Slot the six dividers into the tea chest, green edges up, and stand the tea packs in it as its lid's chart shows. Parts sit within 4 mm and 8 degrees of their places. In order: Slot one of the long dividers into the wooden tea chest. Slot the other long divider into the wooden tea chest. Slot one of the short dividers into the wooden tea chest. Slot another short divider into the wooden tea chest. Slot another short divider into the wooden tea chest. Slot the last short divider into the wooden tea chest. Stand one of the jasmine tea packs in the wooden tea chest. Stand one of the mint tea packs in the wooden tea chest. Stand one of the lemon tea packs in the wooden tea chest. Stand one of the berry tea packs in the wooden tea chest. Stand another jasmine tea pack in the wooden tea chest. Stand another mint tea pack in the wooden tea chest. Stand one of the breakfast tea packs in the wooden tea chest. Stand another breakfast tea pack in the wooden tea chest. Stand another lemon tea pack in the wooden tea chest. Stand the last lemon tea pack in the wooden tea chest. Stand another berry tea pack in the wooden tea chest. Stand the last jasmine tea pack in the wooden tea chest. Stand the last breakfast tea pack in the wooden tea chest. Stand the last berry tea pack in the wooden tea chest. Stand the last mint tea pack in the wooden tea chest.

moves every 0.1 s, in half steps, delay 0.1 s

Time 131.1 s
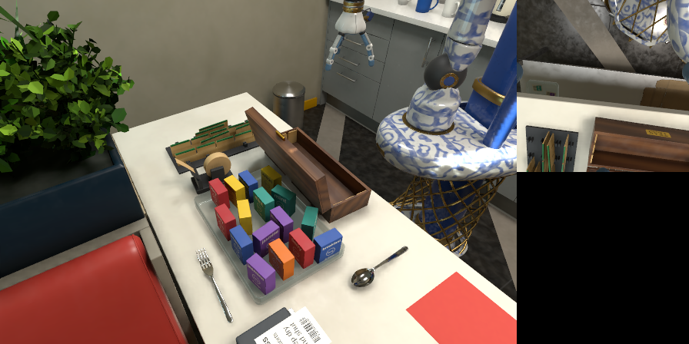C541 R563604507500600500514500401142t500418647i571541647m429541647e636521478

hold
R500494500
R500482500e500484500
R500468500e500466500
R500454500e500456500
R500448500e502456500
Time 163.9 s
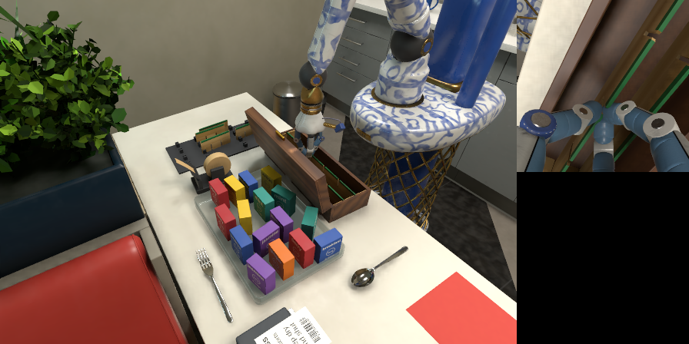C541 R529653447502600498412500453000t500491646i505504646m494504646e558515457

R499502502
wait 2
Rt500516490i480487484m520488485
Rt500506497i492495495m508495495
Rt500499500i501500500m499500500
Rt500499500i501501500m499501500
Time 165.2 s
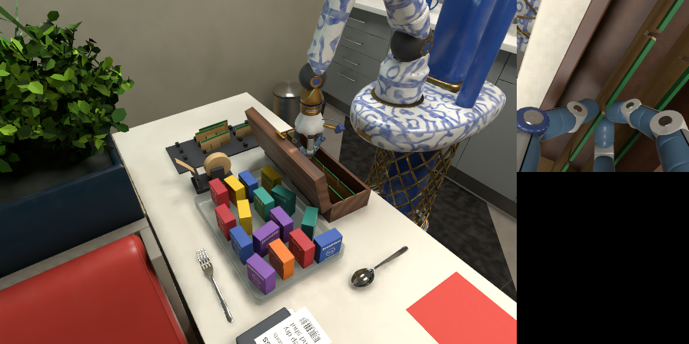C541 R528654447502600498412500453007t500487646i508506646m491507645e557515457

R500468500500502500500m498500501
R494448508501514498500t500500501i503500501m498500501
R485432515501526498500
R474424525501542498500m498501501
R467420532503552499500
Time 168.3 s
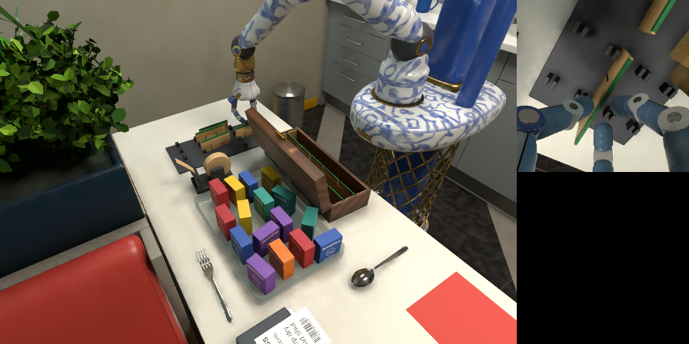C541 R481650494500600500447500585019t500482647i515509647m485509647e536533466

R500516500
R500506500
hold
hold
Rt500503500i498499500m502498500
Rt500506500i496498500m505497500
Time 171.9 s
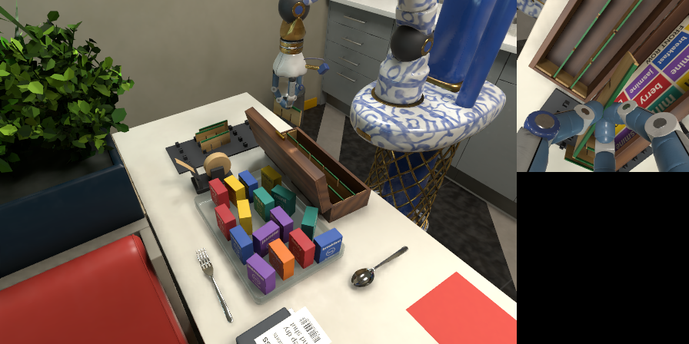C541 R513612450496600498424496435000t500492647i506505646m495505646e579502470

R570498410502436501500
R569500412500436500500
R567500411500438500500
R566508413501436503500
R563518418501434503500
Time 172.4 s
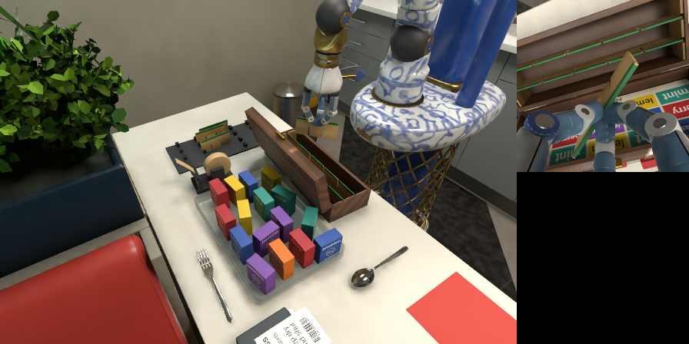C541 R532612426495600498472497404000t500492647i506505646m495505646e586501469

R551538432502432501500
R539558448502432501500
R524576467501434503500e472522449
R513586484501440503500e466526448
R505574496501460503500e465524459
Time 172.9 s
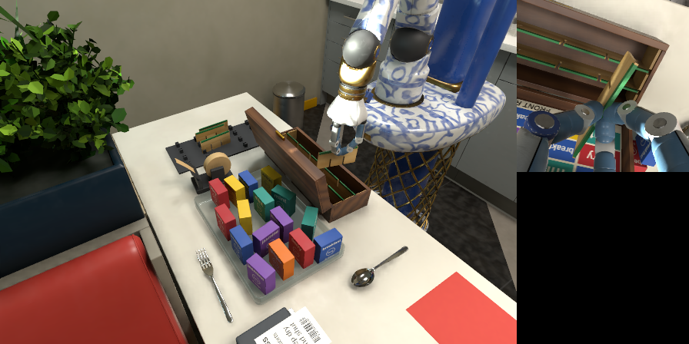C541 R542627412494600497533499406000t500492647i506505646m495505646e582504459

R500554500501480503500
R499528502
hold
hold
hold
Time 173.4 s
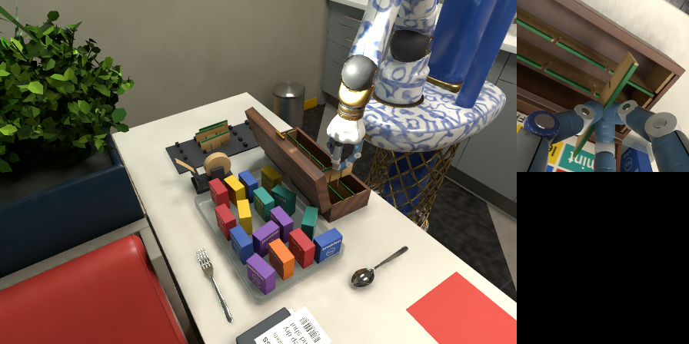C541 R543636412494600497546500411000t500492647i506505646m495505646e576508452

hold
R499502502
R500504504503502504500
R500506504504502505500
R501506503504502505500
R501508503
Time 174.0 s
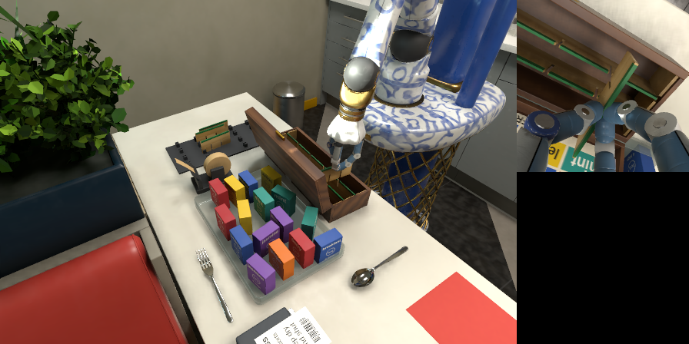C541 R543637412492600499545503411000t500492647i506505646m495505646e577508451

R501508503
R500510500
R500510500
R502506501
R504504502
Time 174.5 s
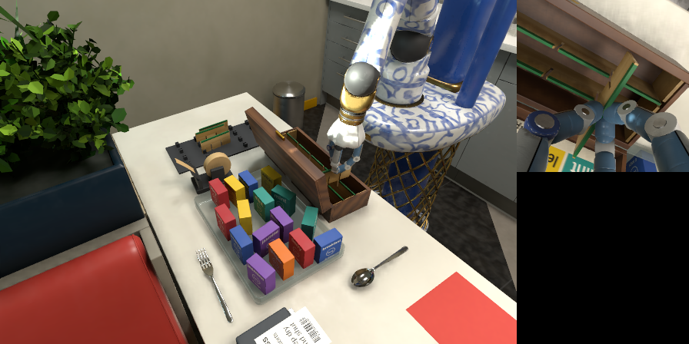C541 R543640413491600500545504411000t500492647i506505646m495505646e577509448

R504506502
R502508501
R498510499502500496500
R496510498504500493500
R495510497505500491500
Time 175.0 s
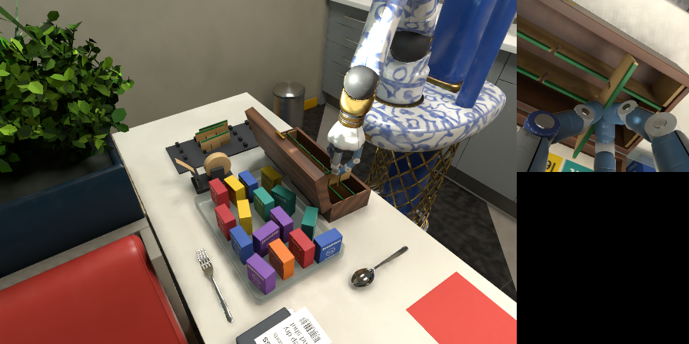C541 R543642413492600500545504411000t500492647i506505646m495505646e576510447

R494510499504500493500
R496510498503500495500
R500510500
R500510500
R500510500
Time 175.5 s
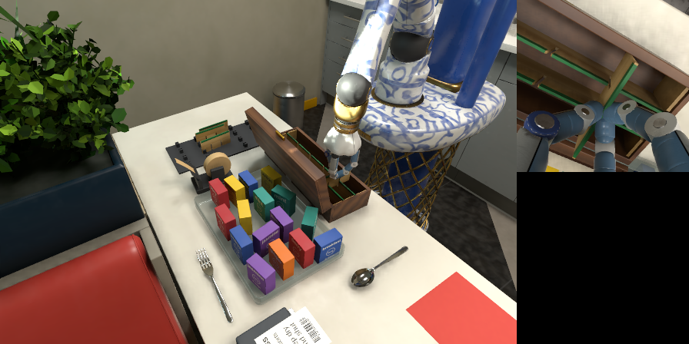C541 R542645413497600503545504411000t500492647i506505646m495505646e571513445

R500510500
R500510500
R500510500
R500510500
R500510500
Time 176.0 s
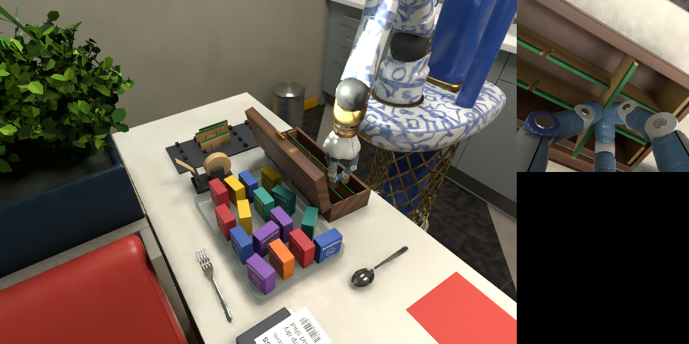C541 R542648412497600503545504411000t500492647i506505646m495505646e570515443

R500510500
R500510500
R500510500
R499510502
R499510502
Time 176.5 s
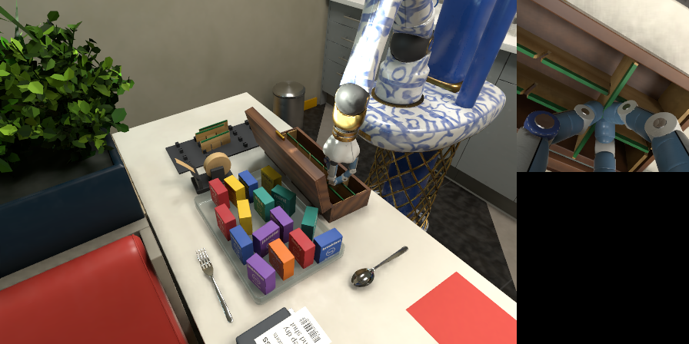C541 R542650412497600503545504411000t500492647i506505646m495505646e569516442

R500510500
R500510500
R500508500
hold
hold
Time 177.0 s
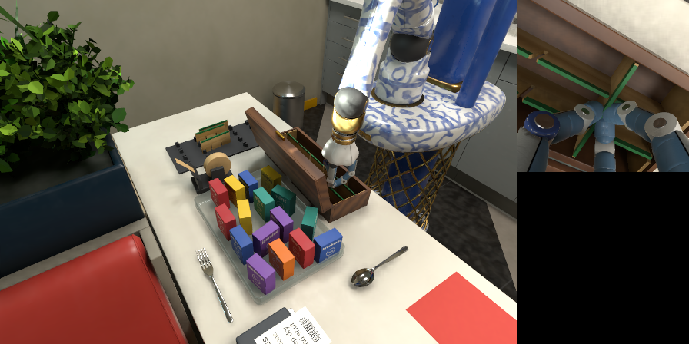C541 R542652412497600503545504411000t500492647i505505646m495505646e568518440

hold
R502502501t500519488i480487484m521486483
Rt500508496i491494494m509494494
R502500501t500499500i501500500m499500500
Rt500499500i501501500
R502496501t500499500i502501500m499501500
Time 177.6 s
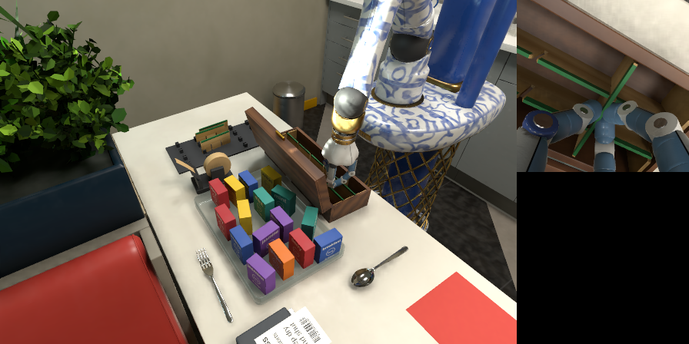C541 R542652412497600503545504411002t500490648i506505646m493506647e568518440

R502490501t500499499i503501500m499501499
R502478501t500496499i505502500m497502499
R498464504499502502500i504501500m496501500
R484450517499518502500
R469440533500538500500
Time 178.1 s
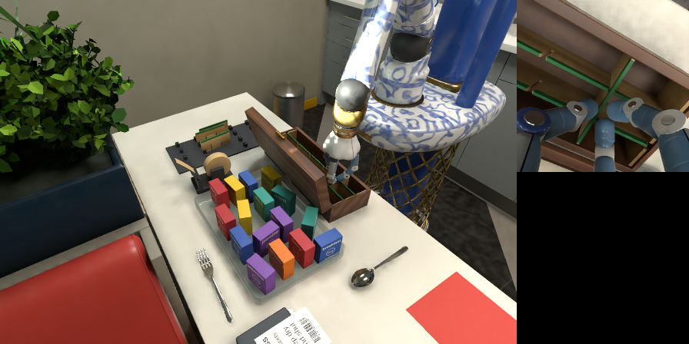C541 R542646413496600503543504410011t500486647i510507646m490508646e570515443

R455432547498554499500t500501500i501500501
R447428554497560501500t500501500m499499500
R444430559499562502500
R443432561500562500500
R439436561498564499500
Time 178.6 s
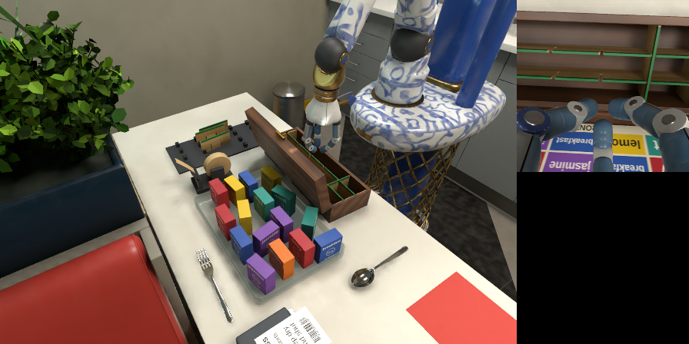C541 R529628426497600502494502400012t500486647i512508647m488507646e575507457

R437442564498564499500
R436450566500566500500
R436458566499566502500
R436466566499566502500
R435474568500566500500
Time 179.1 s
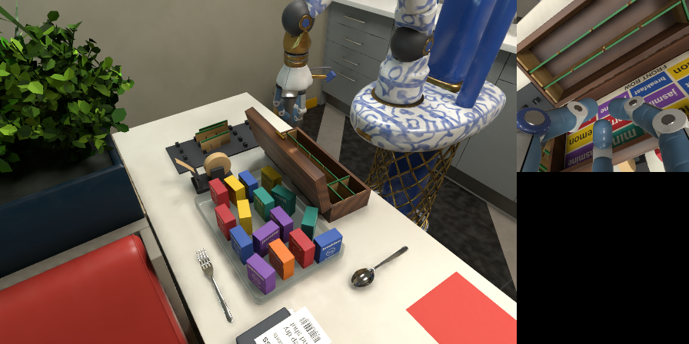C541 R513615444498600502438500421012t500486647i512508647m488507646e576504465

R435484568500566500500
R435492568499566502500
R435502568499566502500
R435510568500566500500e450526487
R433518567500566500500e444532486
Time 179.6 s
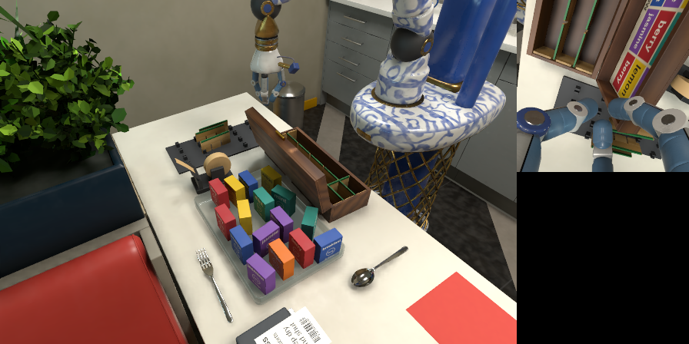C541 R496612462500600501404500472012t500486647i512508647m488507646e568507465

R433524567499566502500
R434532569499566502500
R434540569499566502500
R435548568499564502500
R436554566499562502500
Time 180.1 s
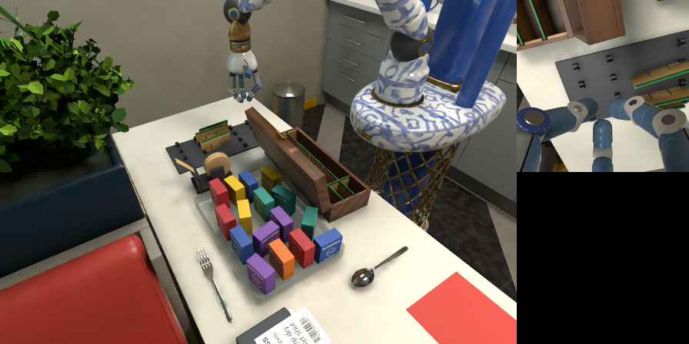C541 R478620480501600501405501532012t500486647i512508647m488507646e550518464

R438560567499562502500
R440564563499560502500
R442562558501558503500
R451558551501554503500
R466550534499538502500
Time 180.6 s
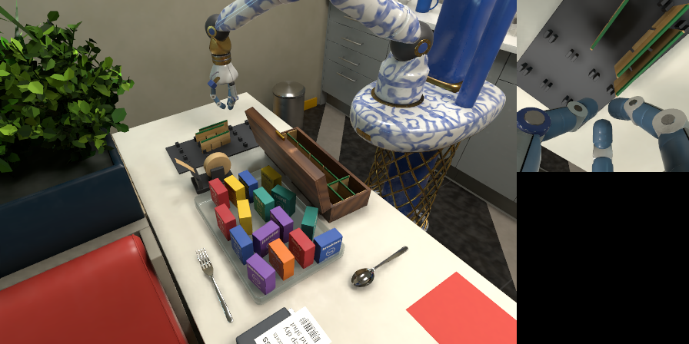C541 R462636496502600500437501578012t500486647i512508647m488507646e532537469

R482538518499520502500
R495520506
R499506502
hold
hold
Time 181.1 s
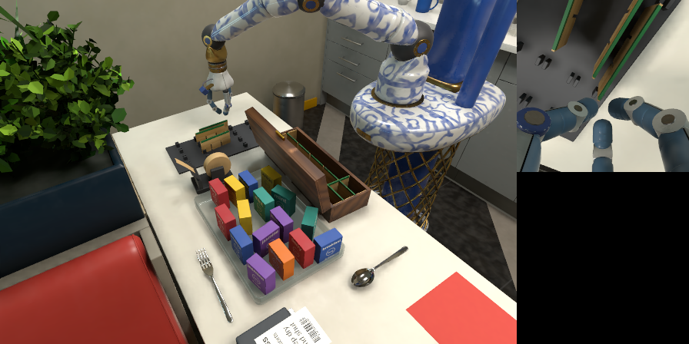C541 R459643500501600500448501586012t500486647i512508647m488507646e527545472

R498514499501500503500t500498500i502500500m498501500
R496530500
R497532501m499501500
R497524501
R500520500
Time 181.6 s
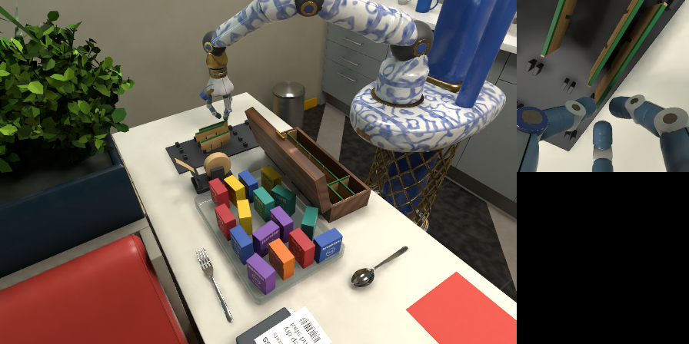C541 R458648500500600500448500586015t500484647i513508647m487507646e525548472

R500518500
R500516500502502501500
R500516500
R500510500500500500500
hold
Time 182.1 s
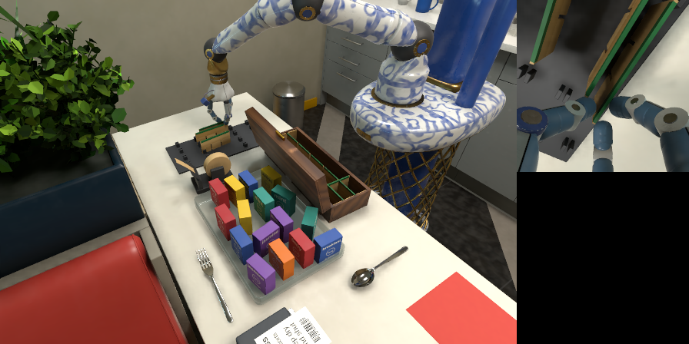C541 R458653500500600501449499586015t500484647i514508647m487508646e524550472

hold
hold
Rt500505500i495497500m504498500
R500500500
Rt500505500i495497500m504498500
Rt500505500i494497499m504497500
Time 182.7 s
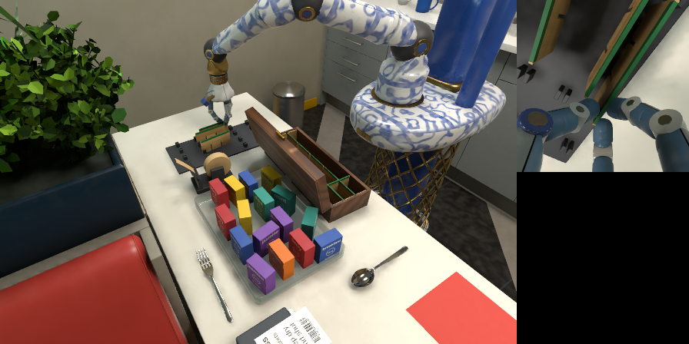C541 R458653500500600500449500586008t500488647i510506647m490506647e524551472

Rt500500499i499499499m504497500
Rt500500499m505497500
Rt500503499i498498499m502498499
Rt500512495i488493493m509494493
Rt500519490i479488486m518489486
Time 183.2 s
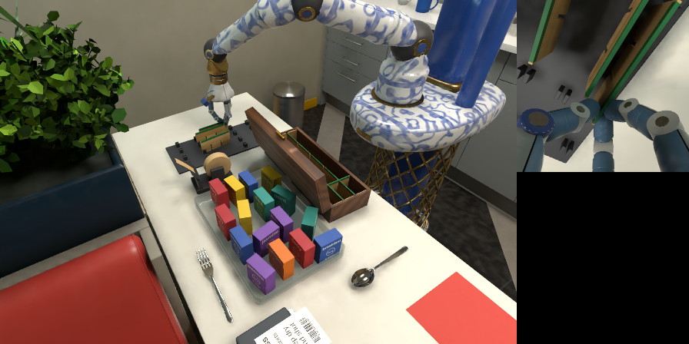C541 R458653500500600500449500586003t500489647i508505647m493505647e524551472

Rt500523486i474484480m524485480
R500496500i476484480
R500488500m524485480
R500476500
R500468500
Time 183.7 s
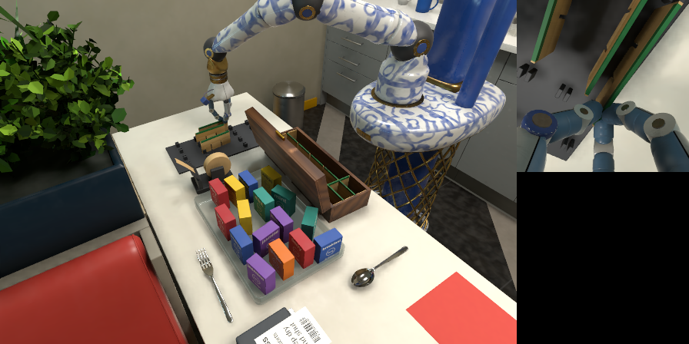C541 R458651500500600500449500586000t500491646i505504646m494504646e524550472

R500460500
R500452500
R502452501
R500458500e510484494
R500470500
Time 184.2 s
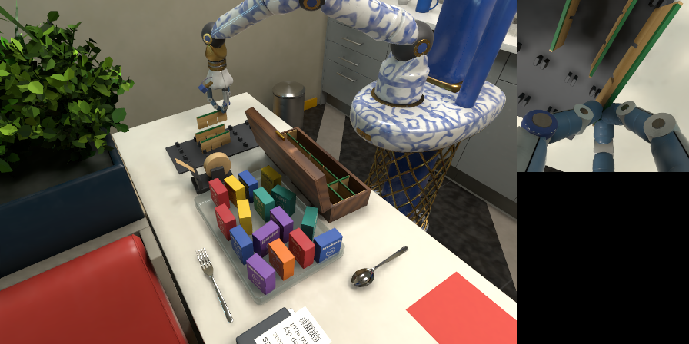C541 R458640500500600500449500586000t500491646i505504646m494504646e527544472

hold
hold
R500500500
hold
R500490500
R500474500
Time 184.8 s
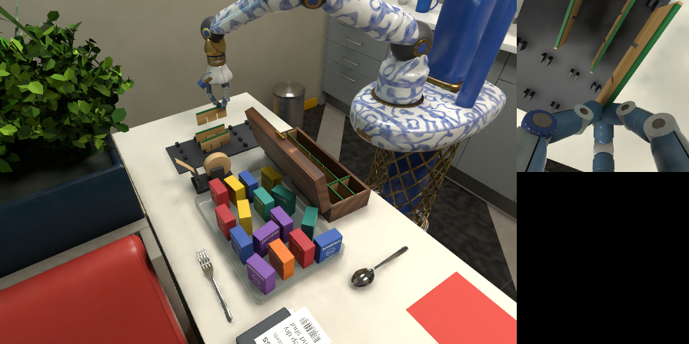C541 R458637500500600500449500586000t500491646i505504646m494504646e528543471

R500448500499500502500
R502422501
R504404500
R509396496497502501500
R524400488
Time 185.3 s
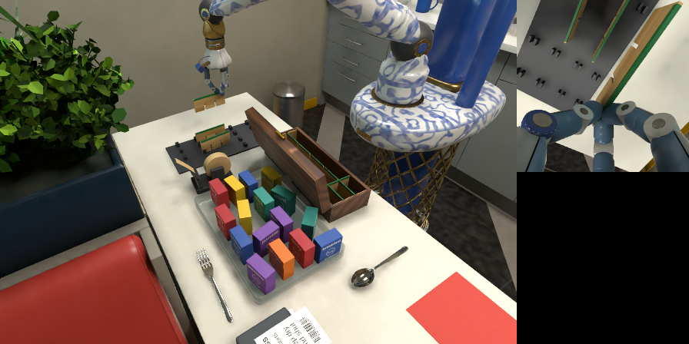C541 R458622500499600500449499586000t500491646i505504646m494504646e532536471

R549412476497502501500
R573436464
R589466454
R598486452498500499500
R601496449498502499500e592442480
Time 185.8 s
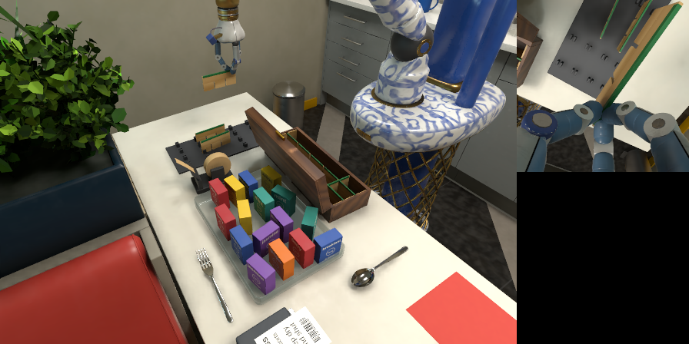C541 R473602493497600498450500586000t500491646i505504646m494504646e549519467

R603500450498502499500e591448489
R601502449498500499500
R601502449498500499500
R603500450
R603502450498502499500
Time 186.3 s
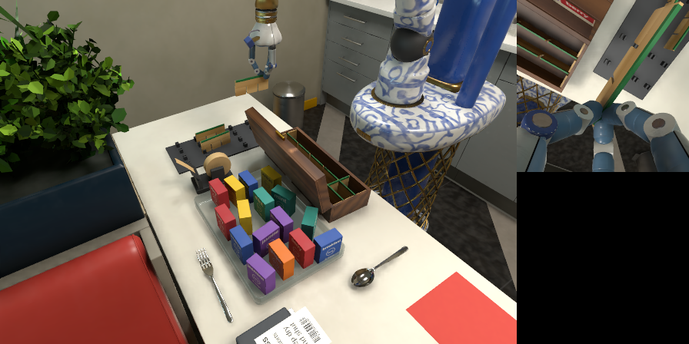C541 R499602480495600497450501587000t500491646i505504646m494504646e574504467

R601508449
R595524453496502498500
R583550458
R561576469498500499500
R535596480497500501500
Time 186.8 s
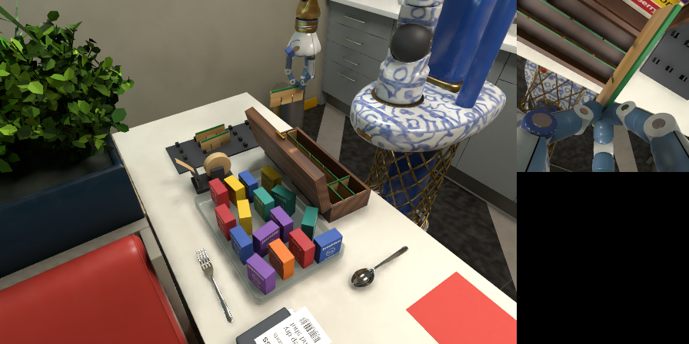C541 R524607467494600495452502588000t500491646i505504646m494504646e594499482

R514602491
R503600499
R501586503499500502500
R500564504
R501538503
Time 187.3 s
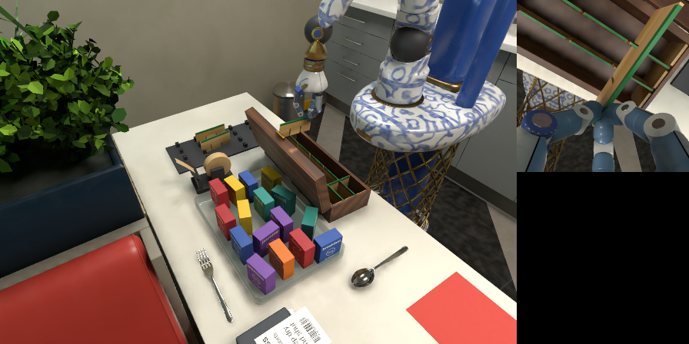C541 R529633464494600494452502588000t500491646i505504646m494504646e579503466

hold
R500502500
hold
hold
R498500499
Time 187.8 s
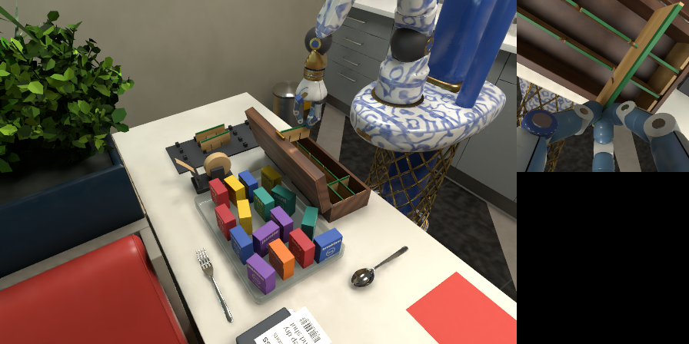C541 R529637465494600494452503588000t500491646i505504646m494504646e574505464

R496502500498500499500
R493502501
R493502501
R496504500
R500506500
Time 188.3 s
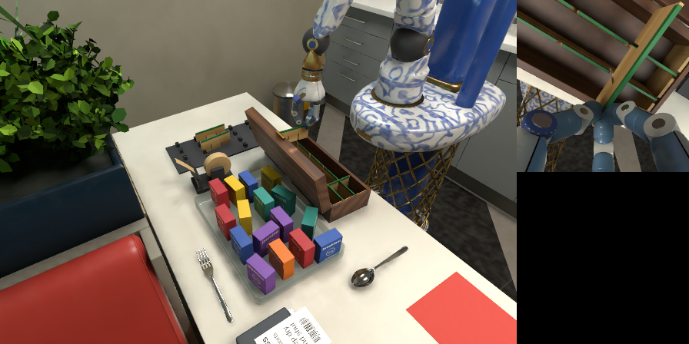C541 R528638465494600493452503587000t500491646i505504646m494504646e573506464

R500508500
R500510500
R502508501
R504506502
R504504502
